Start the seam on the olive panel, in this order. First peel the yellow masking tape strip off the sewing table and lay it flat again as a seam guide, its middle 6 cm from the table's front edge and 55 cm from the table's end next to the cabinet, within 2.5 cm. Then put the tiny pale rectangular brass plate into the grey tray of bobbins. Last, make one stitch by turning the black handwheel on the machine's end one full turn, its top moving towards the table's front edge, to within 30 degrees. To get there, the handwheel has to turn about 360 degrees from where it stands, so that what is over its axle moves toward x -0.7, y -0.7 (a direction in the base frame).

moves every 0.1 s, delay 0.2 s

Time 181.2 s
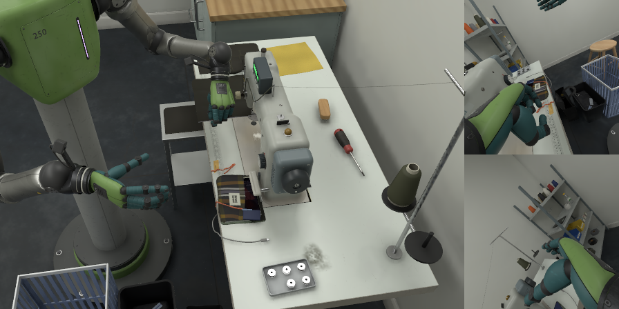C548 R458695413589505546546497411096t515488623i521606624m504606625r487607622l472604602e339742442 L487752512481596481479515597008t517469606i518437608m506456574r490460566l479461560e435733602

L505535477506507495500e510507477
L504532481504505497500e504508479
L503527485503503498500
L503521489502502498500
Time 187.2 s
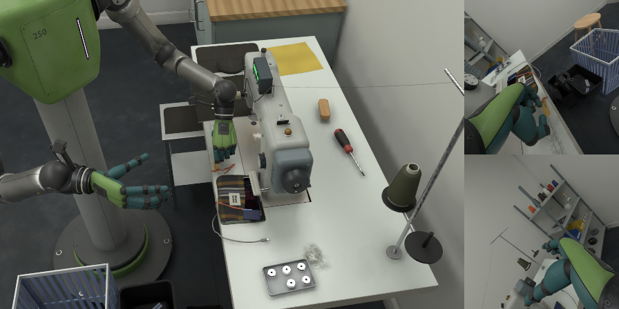C548 R458695413589505546546497411096t515488623i521606624m504606625r487607622l472604602e339742442 L490775497490600497495502600008t517469606i518437608m506456574r490460566l479461560e444737588

hold
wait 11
L500501500
L500503499
L500505499
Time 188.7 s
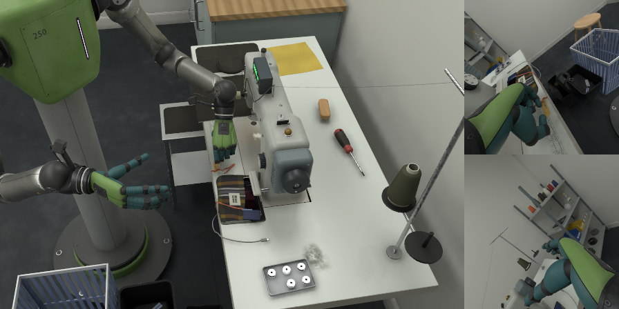C548 R458695413589505546546497411096t515488623i521606624m504606625r487607622l472604602e339742442 L490775497490600497495502600008t517469606i518437608m506456574r490460566l479461560e444737588

L500506500
L500506500
L500506499
L500505499
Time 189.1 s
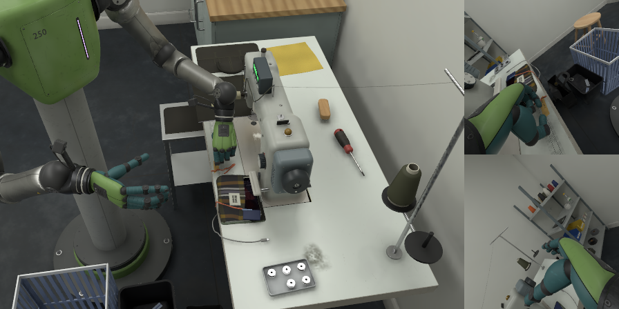C548 R458695413589505546546497411096t515488623i521606624m504606625r487607622l472604602e339742442 L490777497490599497495502600008t517469606i518437608m506456574r490460566l479461560e444737587

L500505500
L500505500
L500504500
L500503500
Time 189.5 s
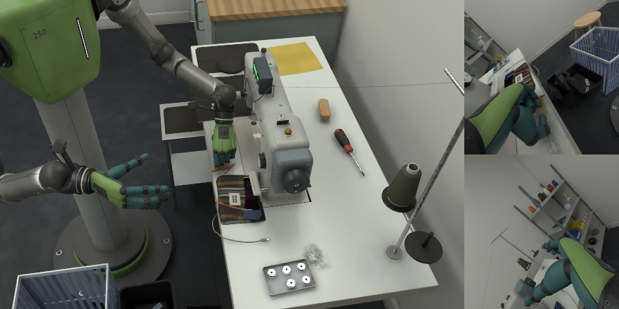C548 R458695413589505546546497411096t515488623i521606624m504606625r487607622l472604602e339742442 L490779497490599497495502600008t517469606i518437608m506456574r490460566l479461560e443737587

L500503500
L500504500
L500504500
L500500500
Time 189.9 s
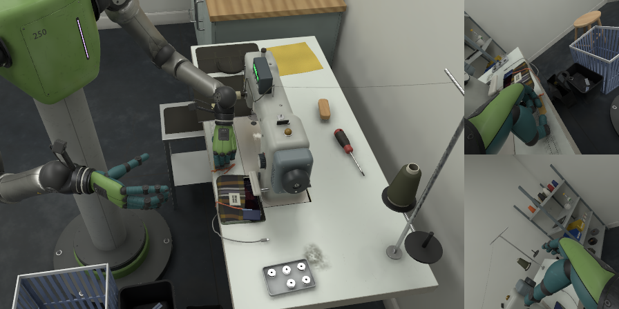C548 R458695413589505546546497411096t515488623i521606624m504606625r487607622l472604602e339742442 L490781497490599497495502600008t517469606i518437608m506456574r490460566l479461560e443738587

hold
hold
hold
hold
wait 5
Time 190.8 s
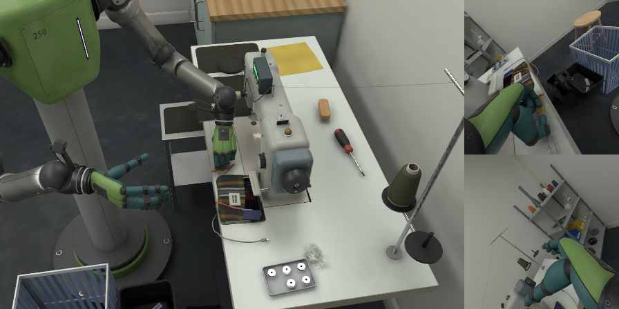C548 R458695413589505546546497411096t515488623i521606624m504606625r487607622l472604602e339742442 L490781497490599497495502600008t517469606i518437608m506456574r490460566l479461560e443738587

L499501500i499499500
hold
L500501499
L500502499t501500500
L500502498
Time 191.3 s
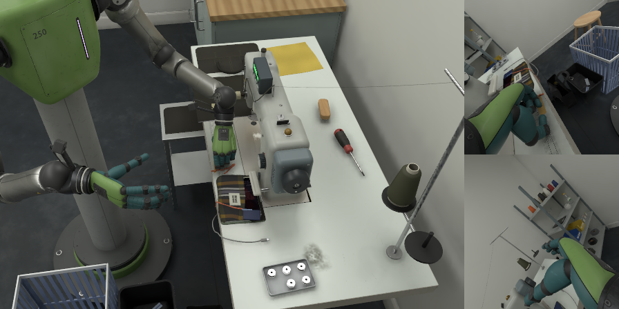C548 R458695413589505546546497411096t515488623i521606624m504606625r487607622l472604602e339742442 L490781497490600497495502600008t517469606i518437608m506456574r490460566l479461560e443738587

Lt501500501
L500501498
Lt500500501
L500502497
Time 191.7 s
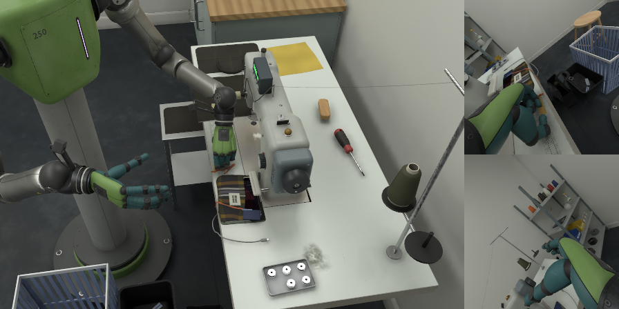C548 R458695413589505546546497411096t515488623i521606624m504606625r487607622l472604602e339742442 L490781496490600497495502600008t518469606i518437607m506456574r490460566l479461560e443738586

L500502497
L500501497i500501500
L500501496
Lt499498500
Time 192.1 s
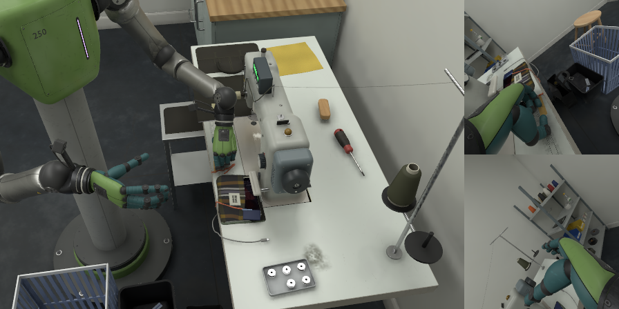C548 R458695413589505546546497412096t515488623i521606624m504606625r487607622l472604602e339742442 L490781496490600498495502600009t518470607i518436608m506456574r490460566l479461560e443738586

Lt499497499
Lt499496499
hold
Lt499495499
Lt499495498
Lt499494498
hold
Lt499493498
hold
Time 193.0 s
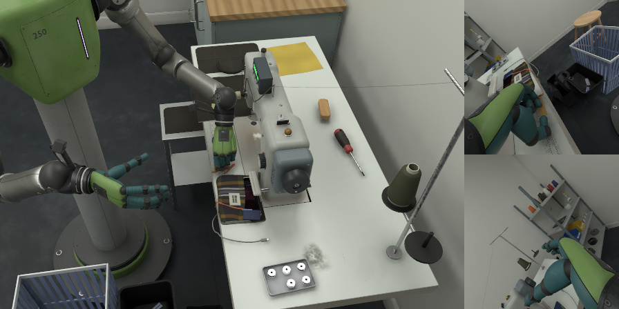C548 R458695413589505546546497411096t515488623i521606624m504606625r487607622l472604602e339742442 L490780496490600498495502600010t518472607i518437608m506456574r490460566l479461560e443738586

hold
Lt499492497
hold
Lt499491497
L500501497
hold
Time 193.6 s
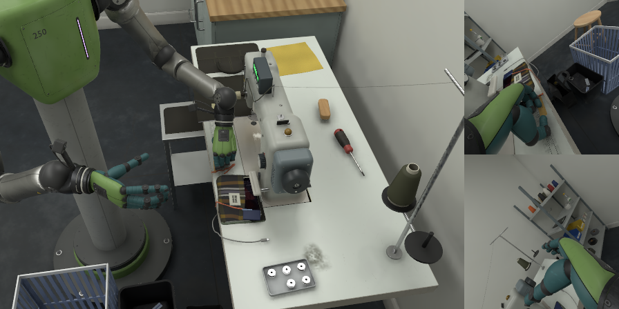C548 R458695413589505546546497411096t515488623i521606624m504606625r487607622l472604602e339742442 L490781496490600498495502600009t517471607i518437608m506456574r490460566l479461560e443738586

Lt500491497
hold
hold
hold
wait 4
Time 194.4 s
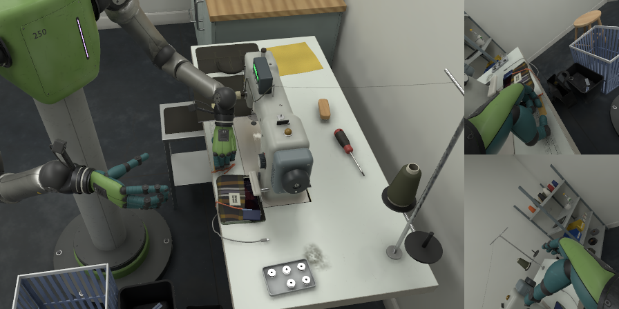C548 R458695413589505546546497411096t515488623i521606624m504606625r487607622l472604602e339742442 L490781496490600498495502600009t517471607i518437608m506456574r490460566l479461560e443738586

hold
hold
hold
hold
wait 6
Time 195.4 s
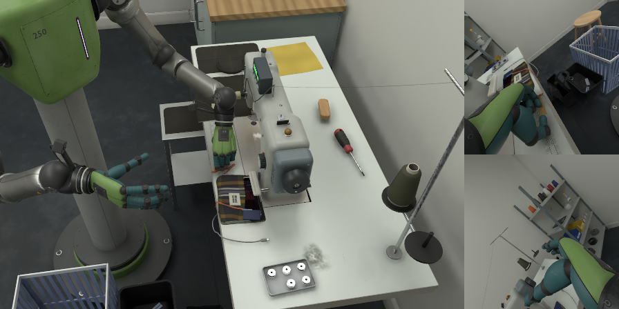C548 R458695413589505546546497411096t515488623i521606624m504606625r487607622l472604602e339742442 L490781496490600498495502600009t517470607i518437608m506456574r490460566l479461560e443738586

hold
hold
L500500497496500500500
L500499497493500499500
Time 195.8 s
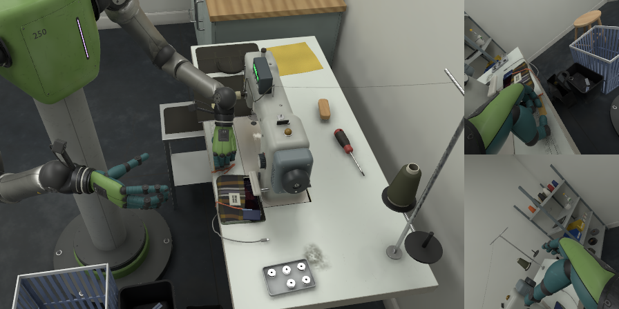C548 R458695413589505546546497411096t515488623i521606624m504606625r487607622l472604602e339742442 L490781496490600498495502600009t517470607i518437608m506456574r490460566l479461560e443738586

L500499497494500499500
L501500497497500500500
Lt501491497
hold
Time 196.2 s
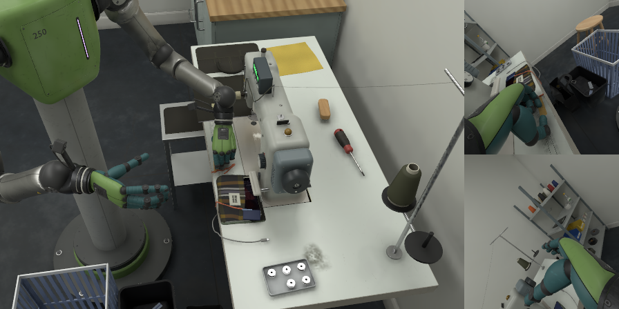C548 R458695413589505546546497412096t515488623i521606624m504606625r487607622l472604602e339742442 L490780496491599492495508600009t517470607i518437608m506456574r490460566l479461560e441738587

hold
L500500497496500500500
L500499498492500500500
Lt500491497
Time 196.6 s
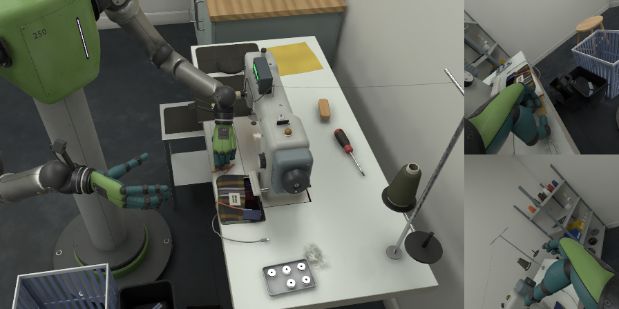C548 R458695413589505546546497411096t515488623i521606624m504606625r487607622l472604602e339742442 L490780496491599491495509599009t518470607i518437608m506456574r490460566l479461560e441738587

hold
L500500496499500500500
Lt500492497
hold
hold
hold
Lt500492497
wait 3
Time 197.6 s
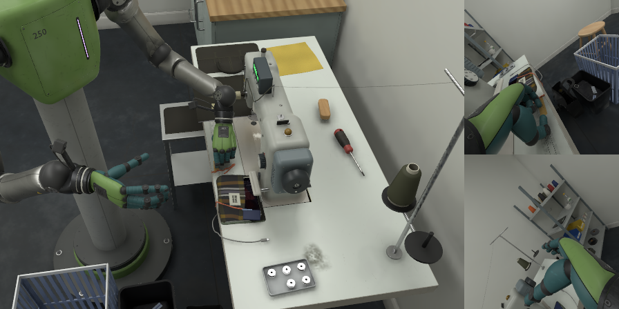C548 R458695413589505546546497411096t515488623i521606624m504606625r487607622l472604602e339742442 L490780496491598485495515599009t518470607i518437608m506456574r490460566l479461560e439738589

hold
hold
hold
Lt500493497
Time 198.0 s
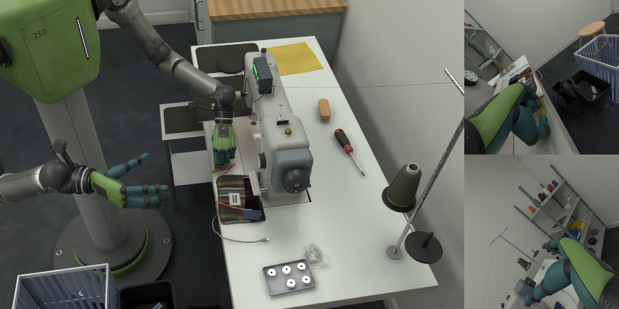C548 R458695413589505546546497411096t515488623i521606624m504606625r487607622l472604602e339742442 L490780496491598485495515599009t518470607i518437608m506456574r490460566l479461560e439738589

hold
hold
hold
hold
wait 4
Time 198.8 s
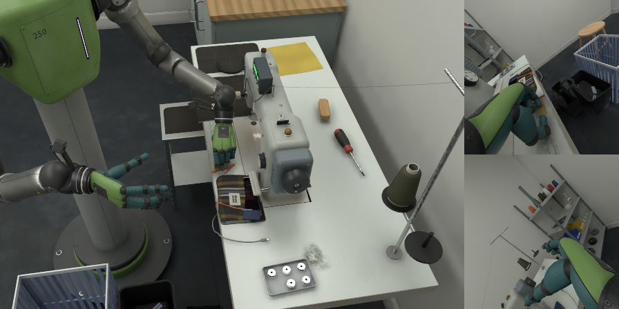C548 R458695413589505546546497411096t515488623i521606624m504606625r487607622l472604602e339742442 L490780496491598484495515599009t517470607i518437608m506456574r490460566l479461560e439738589

hold
hold
hold
hold
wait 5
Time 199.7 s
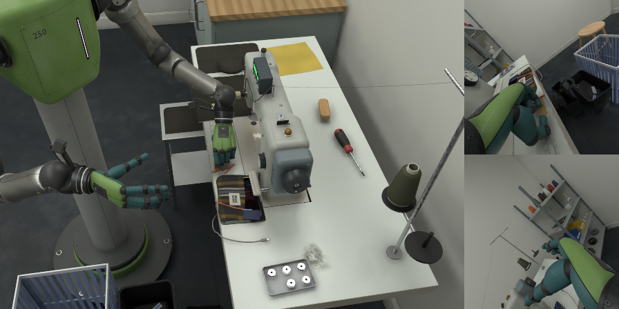C548 R458695413589505546546497411096t515488623i521606624m504606625r487607622l472604602e339742442 L490780496491598484495515599009t517470607i518437608m506456574r490460566l479461560e439738589

hold
hold
hold
Lt500492497
hold
L500499497
L500499498
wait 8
Lt500493498
hold
hold
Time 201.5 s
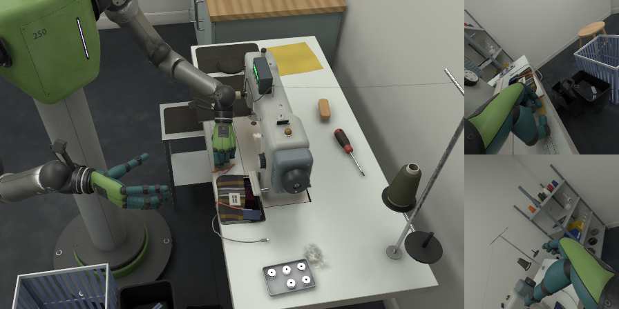C548 R458695413589505546546497411096t515488623i521606624m504606625r487607622l472604602e339742442 L490780496491598484495515599008t517469607i518437608m506456574r490460566l479461560e439738589

L501499498t501499499
Lt501502500
Lt500504501
Lt500504501
